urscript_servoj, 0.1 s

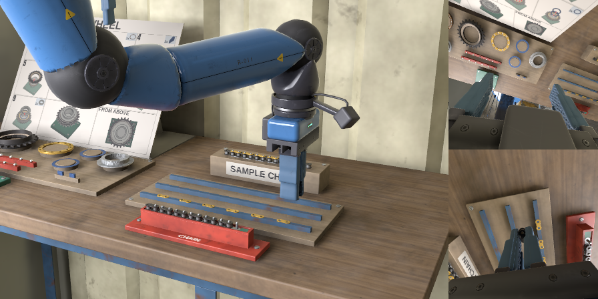R joints 38 19 78 0 -96 -118, 450 -509 61, 1 -1 -100, -98 18 -1, 10. L joints -28 50 65 0 -115 28, 616 -67 294, 0 0 -100, 0 -100 0, 94. Torso joints 806. Base. Camera -433 -676 420, 91 29 -31, 30 -95 0
servoj([0.6708, 0.3236, 1.3545, 0.0005, -1.6690, -2.0652]) # right
rq_move(229) # right
servoj([-0.4854, 0.8783, 1.1291, 0.0002, -2.0084, 0.4857]) # left
rq_move(0) # left
set_torso([0.806])
set_base([0.000, 0.000, 0.0000])

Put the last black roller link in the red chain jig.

servoj([0.6916, 0.2005, 1.5322, 0.0001, -1.7307, -2.0865]) # right
rq_move(239) # right
servoj([-0.4854, 0.8786, 1.1282, 0.0000, -2.0072, 0.4857]) # left
set_base([0.000, 0.000, 0.0001])
